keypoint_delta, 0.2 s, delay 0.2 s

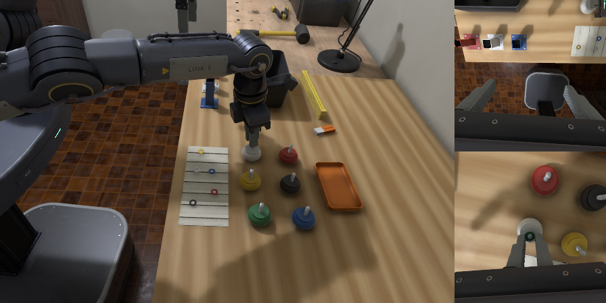R 92 488 540, 14 99 4, 30 0 -95, 15. L -74 298 722, 0 100 0, -7 0 -100, 110. Camera 551, 5 70 71, 100 -7 0

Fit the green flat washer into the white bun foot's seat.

R504507501493500494490500502 L500500500
